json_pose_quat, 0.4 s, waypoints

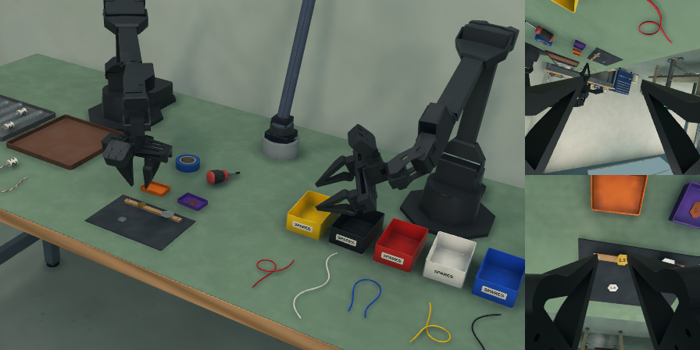R 418 -147 54, -2 -1 -100, -21 98 -1, 33. L 384 271 151, 28 -82 -50, 88 43 -20, 66. Camera 1419 643 794, -79 -38 -49, -47 88 7
{"right": {"position": [0.418, -0.147, 0.054], "rotation": [0.012, 0.105, -0.994, 0.005], "gripper": 0.033}, "left": {"position": [0.384, 0.271, 0.151], "rotation": [0.372, 0.418, 0.758, -0.335], "gripper": 0.066}}

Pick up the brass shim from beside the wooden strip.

{"right": {"position": [0.422, -0.138, 0.046], "rotation": [0.012, 0.107, -0.994, 0.005]}, "left": {"position": [0.384, 0.257, 0.151], "rotation": [0.383, 0.421, 0.744, -0.351]}}
